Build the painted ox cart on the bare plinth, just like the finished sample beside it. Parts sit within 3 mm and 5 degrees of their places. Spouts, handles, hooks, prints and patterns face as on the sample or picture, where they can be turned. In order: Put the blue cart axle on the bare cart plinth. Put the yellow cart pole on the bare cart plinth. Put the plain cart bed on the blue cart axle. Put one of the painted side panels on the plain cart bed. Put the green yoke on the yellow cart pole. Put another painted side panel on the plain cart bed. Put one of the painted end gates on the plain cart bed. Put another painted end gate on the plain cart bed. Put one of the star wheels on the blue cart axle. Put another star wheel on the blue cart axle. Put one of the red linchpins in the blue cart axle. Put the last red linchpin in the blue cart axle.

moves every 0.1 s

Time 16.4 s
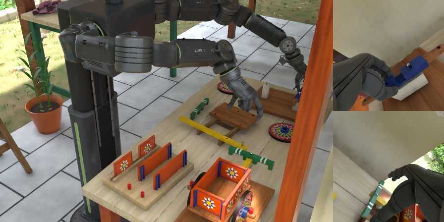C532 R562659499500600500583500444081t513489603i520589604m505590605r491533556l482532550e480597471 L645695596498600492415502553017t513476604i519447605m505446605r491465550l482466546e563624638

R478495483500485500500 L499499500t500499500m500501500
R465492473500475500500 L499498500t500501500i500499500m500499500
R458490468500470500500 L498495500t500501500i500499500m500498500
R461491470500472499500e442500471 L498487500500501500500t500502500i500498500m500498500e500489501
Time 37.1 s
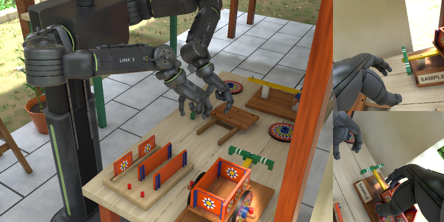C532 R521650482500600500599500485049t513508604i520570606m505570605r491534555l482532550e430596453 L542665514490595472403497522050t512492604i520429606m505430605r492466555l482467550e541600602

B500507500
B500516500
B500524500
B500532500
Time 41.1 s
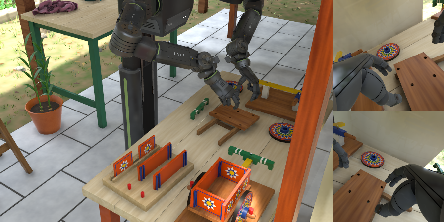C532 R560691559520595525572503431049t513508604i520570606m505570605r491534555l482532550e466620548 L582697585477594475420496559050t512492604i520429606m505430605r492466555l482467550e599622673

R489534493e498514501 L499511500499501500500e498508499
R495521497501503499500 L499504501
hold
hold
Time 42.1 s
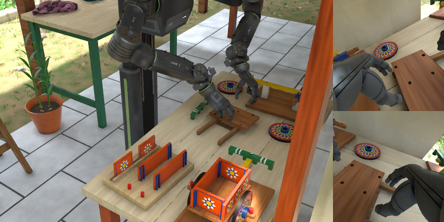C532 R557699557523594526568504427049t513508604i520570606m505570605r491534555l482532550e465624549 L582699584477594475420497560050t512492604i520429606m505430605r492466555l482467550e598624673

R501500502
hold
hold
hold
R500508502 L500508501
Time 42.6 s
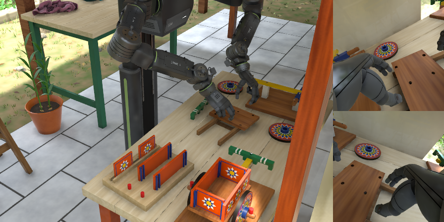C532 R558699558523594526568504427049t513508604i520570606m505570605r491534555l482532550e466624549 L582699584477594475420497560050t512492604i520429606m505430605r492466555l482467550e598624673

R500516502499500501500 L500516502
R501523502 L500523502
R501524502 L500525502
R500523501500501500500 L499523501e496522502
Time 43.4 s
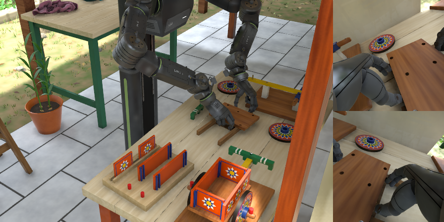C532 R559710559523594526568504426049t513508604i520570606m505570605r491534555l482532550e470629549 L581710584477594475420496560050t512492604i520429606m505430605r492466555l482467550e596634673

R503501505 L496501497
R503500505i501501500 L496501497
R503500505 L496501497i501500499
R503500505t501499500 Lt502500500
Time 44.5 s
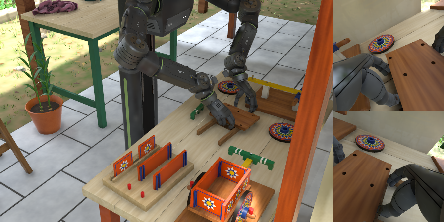C532 R559710559522594525567504426049t511509604i518571605m505570605r491534555l482532550e471630549 L581710583477594475420496559050t510492605i517429605m505430605r492466555l482467550e596635672

R504481505e500488498 L498481499t507500500
R506475506t506497501i504499500 L502475500t504499500i503501500m500501500
R514472508500498499500i505499500 L509471503499500501500t503494500i502503501m500503500r500500499l500500499
R525470510500497499500t506498500 L518470506500499501500t503491499i502505500m500504499r500500497l500500498
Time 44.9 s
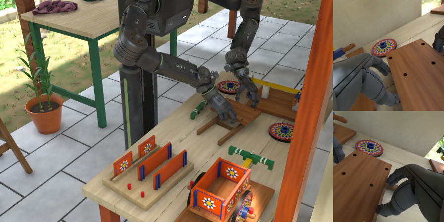C532 R561703560523594525567504426050t512508605i518571605m505570605r491534555l482532550e471626549 L582703584478594475419496559049t509491604i518428605m505431605r492466555l482467550e598630673

R534469513500496500500t504498500i504499500 L526470508t503493500i502504500m500502500
R539469514500496500500t501504499i502497500m500497499l500501499 L531470510500498500500t504497500l500500498e512477516
R541470515501496500500t501510499i501495500m500495499r500500497l501500498 L534471510t503501500i503502500m500498500r500500498l500500498e512476519
R542470515500496499500t501510499 L534470511499498500500t503502500r500499498e511477519
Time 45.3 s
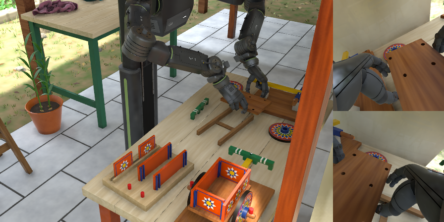C532 R572693563521594525569504428046t512510604i518570605m505568605r491534555l482533549e479622548 L593693587478594475418496557043t509486604i517430605m505432605r492466552l482467547e602623679

R542471515500496499500t501507500i501497500m500499500l501500498e537485504 L536471510t503503500m500498500r500499499e510478518
R543472515500496499500t501501500r500500498l501500498 L536472511499498501500i503501500r500499501l500500501e509479518
R544475516500496499500t501497500i502500500m500502500r500500498l500500498 L538476511i503500500
R545479516500496499500m500502500r500501498l500501499 L539481512499498500500t503502500
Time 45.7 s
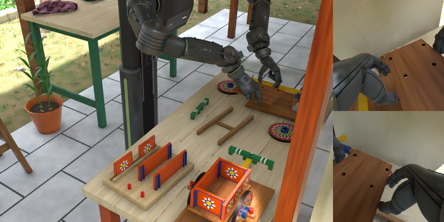C532 R586685566521594526571504430040t511515604i517569605m505567605r492534552l483533547e491618550 L606685591479594474416496554045t509488604i517431605m505431605r492465552l482467547e605616685

R547486517500496499500t502496501m500502501r500501500 L541486513500498500500r500500501l500500501
R549492517500496499500t502496501i503500501r500500501 L542492513500498500500r500501501
R550496517500496499500i503501501m500501501l500500501 L544496513500498500500t503502501m500499500e503497511
R550498518500496499500t502497500m500501500r500500502 L544499513499498500500r500500501l500500501e503500509
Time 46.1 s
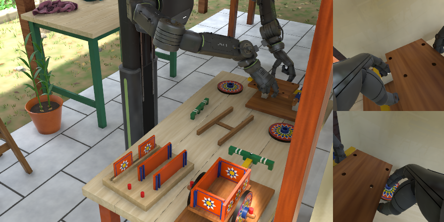C532 R601681570520594527573504432044t510512605i517569605m505569606r492534552l482534547e505617554 L620681595479594474415496552046t509489604i517430605m505431605r492466553l482467548e607614691

R550498518500496499500l500499502 L544500513499498500500
R550499518500496499500 L544500513499498500500t503502500
R550499518t502498500r500500501 L544500513499498500500
R550499518500496499500 L544500513499498500500
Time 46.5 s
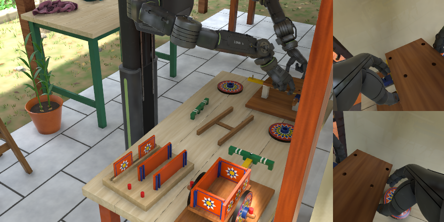C532 R617681574519594528576504435047t510511604i517570605m505570605r492534553l482533548e520618563 L636681600480594473413496549046t509489604i517430605m505430605r492466554l482467549e608615693

R547502518 L541503512
R541508516500497499500 L535508510500499499500
R530513513 L524514507500499499500
R518517509500498498500r500500501 L513517503
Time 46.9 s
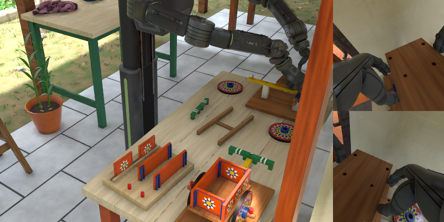C532 R631683578518594528577504436047t510511604i517571605m505570605r492534554l482533549e532623574 L649684604481594473412496547047t509489604i517430605m505430605r492466554l482467549e607619693

R509515507 L504515500
Rl500500501 L499509498
hold
hold
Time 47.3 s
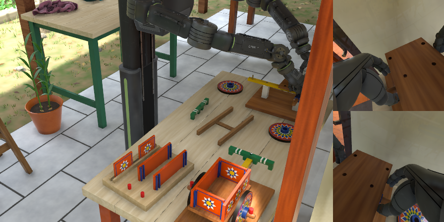C532 R633687579519594528577504437047t510511604i517571605m505570605r492534555l482533549e534626577 L651688605481594472411496546047t509489604i517430605m505430605r492466554l482467549e607622692

hold
R501502504502498500500 L496500497500501501500
R500502503503498501500 L495501496501500502500
R500503503503498501500 L495501496502500502500
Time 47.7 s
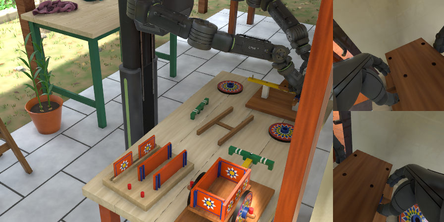C532 R633688579518594530578505437047t510511604i517571605m505570605r492534555l482533549e534627578 L651688605481594473411495546047t509489604i517430605m505430605r492466554l482467549e607622692

R500503503503498501500 L495501496503500502500
R500503503503498501500 L495502496
R500504504503498501500 L495502497502500501500
R500505504 L495504497
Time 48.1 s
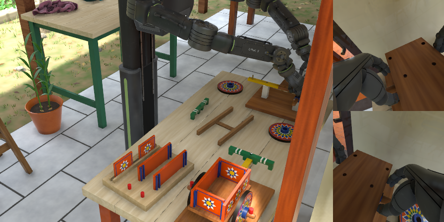C532 R633689578516593532578508438047t510511604i517571605m505570605r492534555l482533549e534628578 L651689604480595476411492545047t509489604i517430605m505430605r492466554l482467549e606622690

R500505504 L495504497
R500505505 L496505497
R500506505 L496506497
R500507505 L496507497
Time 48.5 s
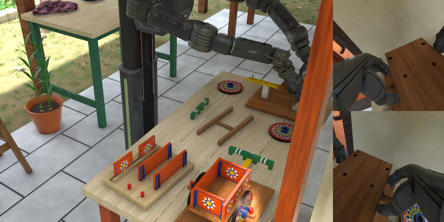C532 R633691578515593533578509438047t510511604i517571605m505570605r492534555l482533549e534629579 L651691604480595477411492545047t509490604i517430605m505430605r492466554l482467549e606623689

R501507505 L496507497e498502496
R501505505e502502504 L496505497
Re501500503
hold
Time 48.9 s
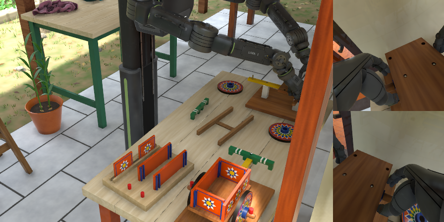C532 R633692578516593533578509438047t510510604i517571605m505570605r492534555l482533550e535630580 L651692604480595477411492544047t509489604i517430605m505430605r492466554l482467549e606624688

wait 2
R499501503 L497500499i501500500r500500501
R498501501t503497500i503500500m500501500 L498500501t504503500i502499500m500499500
R496500498t503495500i503502500m500503500 L500500503t503505500i502497500m500497500l501500501
R494499496t502503500i503499500m500497500r500499501 L502499506t503506500i502495500m500496500
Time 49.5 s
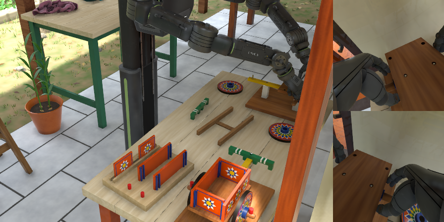C532 R633692578516593533578509438050t511509604i518571605m505571605r492534555l482533549e535630579 L651692605479595476411492545049t510491604i518430605m505429605r492466555l482467549e606624689

R491490492t501510500i502493500m500491500 L503489509500501500500t502506501i502495501
R487482487t500513500i501489500m500488500 L501478513500502499500
R474480480499500500500t500512500i500488500m500488500 L488466516502508497500
R461484475498500501500t500503500m500495500e465481461 L472460519504513494500e509463534
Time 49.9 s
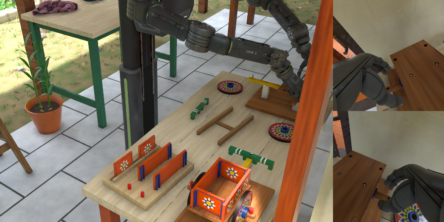C532 R629688574516593533579508439029t512519604i520562606m505560605r492533556l482533550e530627573 L651686608480595477412493548059t512497605i520425606m505426605r492466555l483467550e608620694

R449489469497500502500t500502500i500494500m500495500e457480458 L458456519506518491500t500499500i500501500
R442494467496500502500i500498500m500499500e452481460 L449456520507521490500
R439497466496500502500t501503499i500498499m500497499r500500499 L445456521507523490500
R438498466496500502500t500501500i500498500m500499500r500501500 L444457521507523490500
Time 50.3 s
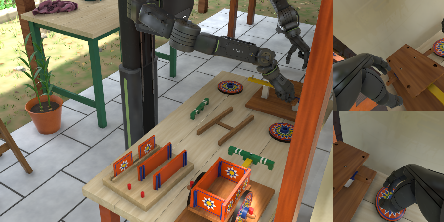C532 R612685563515595529578507438023t512521604i520557605m505556605r492533555l482533550e515620560 L637672615487598487424498565058t512496605i520426606m505426605r492466555l483467550e609606706

R438499466496500503500m500499500 L445458521508523490500
R438499465496500503500t500504499i499497499m500497499r500500499 L448460519508522490500
R438499465496500503500t500501500i500499500m500499500r500499500e445492481 L456467516506519492500e495483514
R439499465496500503500t500502500i500499500m500499500r500499500e445492485 L466475512505514494500e495485513
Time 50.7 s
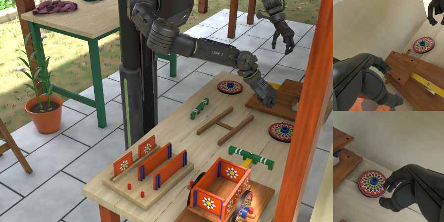C532 R592684552512596524578506438017t513524604i520554605m505554605r492534555l482533550e496618551 L620658621497600497442501582058t512496605i520426606m505426605r492466555l483467550e608597715

R439499465496500503500t501505499i500497499m500498499r500500499l501500499e445492489 L479486508503509497500e496490507
R439499465496500503500t500500501i500501500m500501500r500501500l500500501e445494492
R439499466496500502500e446496495
R439499466496500502500r500500501l500500501
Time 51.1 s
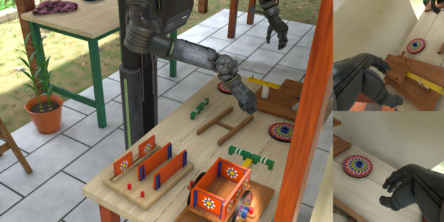C532 R572684540510598519578504437017t513525604i520554605m505554605r492534555l482533550e477616548 L616655623500600500449500586058t512496605i520426606m505426605r492466555l483467550e607594717

R440499466496500502500 L499500501
R440498466496500503500
R440499466496500503500
R440499466496500503500
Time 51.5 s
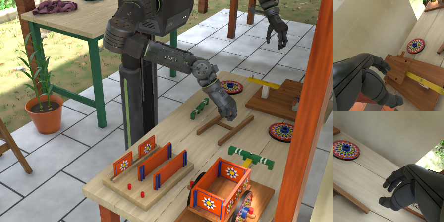C532 R551683528507599514578503437019t513524605i520555605m505555605r492534556l482533550e459616549 L615655623500600500449500586058t512496605i520426606m505426605r492466555l483467550e607594717

R440499466496500502500
R440498466496500502500
R440498466495500502500
R440498466495500502500
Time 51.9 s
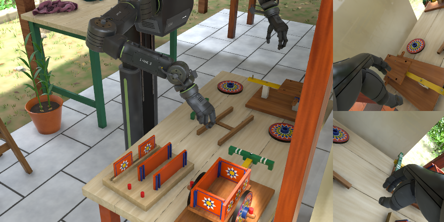C532 R531682516505599510578502437019t513524605i520555605m505555605r492534556l482533550e445617554 L615655623500600500449500586058t512496605i520426606m505426605r492466555l483467550e607594717

R440499466496500502500
R440499466496500503500
R440499466496500503500
R440499466495500503500
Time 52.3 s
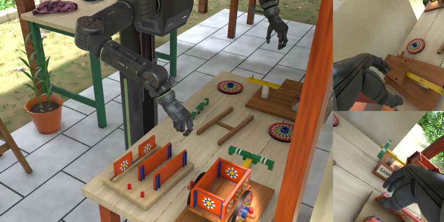C532 R511682505502600505578501437019t513524605i520555605m505555605r492534556l482533550e434618559 L615655623500600500449500586058t512496605i520426606m505426605r492466555l483467550e607594717

R442501467495500502500e483505513
R447506470496500502500
R461513479497500501500
R476519487
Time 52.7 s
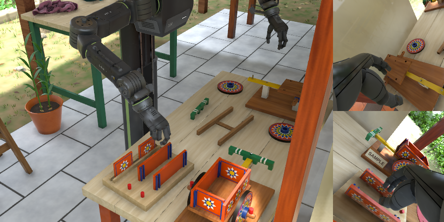C532 R494683494501600501578500437019t513524605i520555605m505555605r492534556l482533550e429619562 L615655623500600500449500586058t512496605i520426606m505426605r492466555l483467550e607594717

R489516495
R496510499499500501500
hold
hold
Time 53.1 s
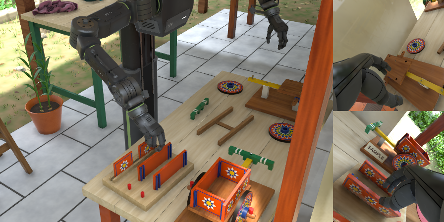C532 R491688493500600500578500437019t513524605i520555605m505555605r492534556l482533550e430619562 L615655623500600500449500586058t512496605i520426606m505426605r492466555l483467550e607594717

hold
R500508501
R500516502500501500500
R499523502
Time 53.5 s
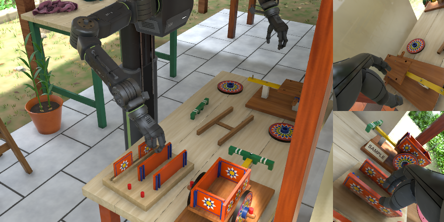C532 R491690493500600500578500437019t513524605i520555605m505555605r492534556l482533550e431619561 L615655623500600500449500586058t512496605i520426606m505426605r492466555l483467550e607594717

R499525502t500504499i500498500m500498500
R500523501t500507499i500496500m500496500
R499519501t500506500i500496500m500496500
R500513501i500496500m500496500
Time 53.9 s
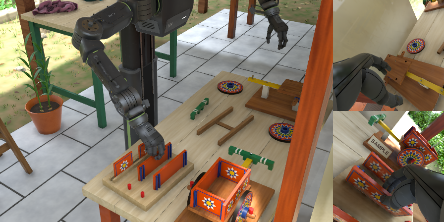C532 R491697493500600500577500436010t513529604i520552605m505552605r492534556l482533550e434619560 L615655623500600500449500586058t512496605i520426606m505426605r492466555l483467550e607594717

R499507501500500500500t500503500i500496500m500496500
Rt500504500i500495500m500496500
Rt500505500i500495500m500495500
Rt500501500i500499500m500499500
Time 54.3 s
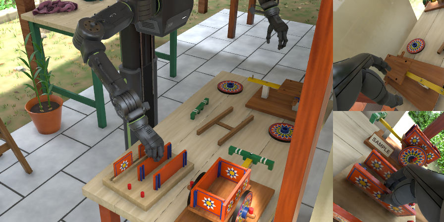C532 R491699493500600500577500436005t513530605i520548606m505548606r492534556l482533550e434619559 L615655623500600500449500586058t512496605i520426606m505426605r492466555l483467550e607594717

Rt501506498i499498499m500498499r500500499l500500499
R500495501t501511496i499497498m500497498r500500497l501500498
R500486501t501509497m500497498
R502474503500498500500m500496499l501500498
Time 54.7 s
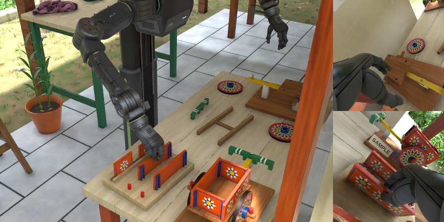C532 R491697493500600500577501437004t513532605i520548605m505549605r492534553l482533549e434619560 L615655623500600500449500586058t512496605i520426606m505426605r492466555l483467550e607594717

R506464505500495500500t500506498i499496499r500500498l500500498
R513457510500490500500t500505499m500497499r500500498l500500498
R520453514500485500500i499497500r500501498
R526450517500481500500l500501499
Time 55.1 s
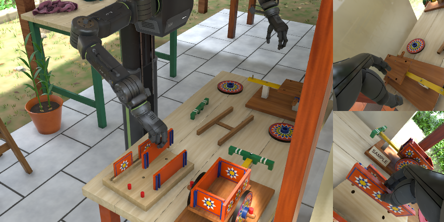C532 R495684495499600500583501444005t513531605i520548605m506548606r492534551l482533546e430619562 L615655623500600500449500586058t512496605i520426606m505426605r492466555l483467550e607594717

R528449519500479500500
R529449520500478499500t501505498i500498499r500500501l500501500
R530450520500478499500l500500501
R534457523500478499500
